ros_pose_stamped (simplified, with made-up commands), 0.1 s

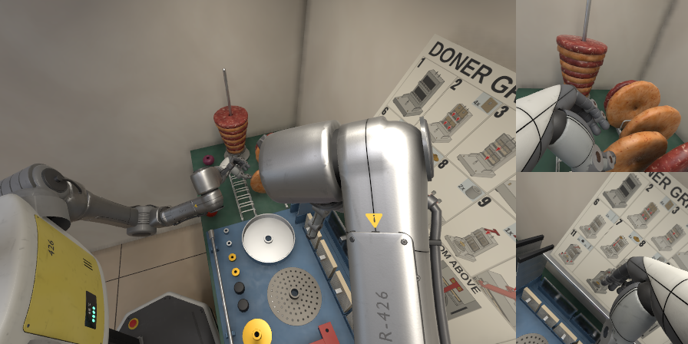R 620 -171 510, 0 0 -100, 100 0 0, 104, tips 9 -10 133, 25 112 135, 7 113 135, -11 113 131. L 635 285 165, 71 -15 -69, -20 -98 1, 33, tips 15 -26 134, 25 -75 135, 7 -76 135, -12 -76 131. Base. Camera 400 -318 899, 28 60 -75, 88 -46 -4
right_pose: {position: {x: 0.6200, y: -0.1713, z: 0.5105}, orientation: {x: -0.707, y: -0.707, z: 0.001, w: 0.001}}
right_gripper: {position: 0.1037}
right_thumb: {thumb_x: 0.0087, thumb_y: -0.0101, thumb_z: 0.1330}
right_index: {index_x: 0.0249, index_y: 0.1122, index_z: 0.1349}
right_middle: {middle_x: 0.0065, middle_y: 0.1126, middle_z: 0.1353}
right_ring: {ring_x: -0.0114, ring_y: 0.1134, ring_z: 0.1311}
left_pose: {position: {x: 0.6351, y: 0.2851, z: 0.1652}, orientation: {x: 0.915, y: -0.092, z: 0.390, w: 0.045}}
left_gripper: {position: 0.0326}
left_thumb: {thumb_x: 0.0146, thumb_y: -0.0265, thumb_z: 0.1339}
left_index: {index_x: 0.0246, index_y: -0.0750, index_z: 0.1353}
left_middle: {middle_x: 0.0066, middle_y: -0.0756, middle_z: 0.1352}
left_ring: {ring_x: -0.0116, ring_y: -0.0758, ring_z: 0.1313}
base: {forward: 0.0000, left: 0.0000, turn_left: 0.000}

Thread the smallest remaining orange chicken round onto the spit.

right_pose: {position: {x: 0.6200, y: -0.1712, z: 0.5105}, orientation: {x: -0.707, y: -0.707, z: 0.001, w: 0.001}}
right_thumb: {thumb_x: 0.0088, thumb_y: -0.0099, thumb_z: 0.1331}
right_middle: {middle_x: 0.0065, middle_y: 0.1127, middle_z: 0.1354}
right_ring: {ring_x: -0.0111, ring_y: 0.1137, ring_z: 0.1313}
left_pose: {position: {x: 0.6489, y: 0.2831, z: 0.1555}, orientation: {x: 0.916, y: -0.093, z: 0.388, w: 0.048}}
left_gripper: {position: 0.0331}
left_thumb: {thumb_x: 0.0146, thumb_y: -0.0267, thumb_z: 0.1346}
left_index: {index_x: 0.0247, index_y: -0.0751, index_z: 0.1347}
left_middle: {middle_x: 0.0065, middle_y: -0.0757, middle_z: 0.1355}
left_ring: {ring_x: -0.0116, ring_y: -0.0757, ring_z: 0.1314}
base: {forward: -0.0002, left: 0.0000, turn_left: 0.000}
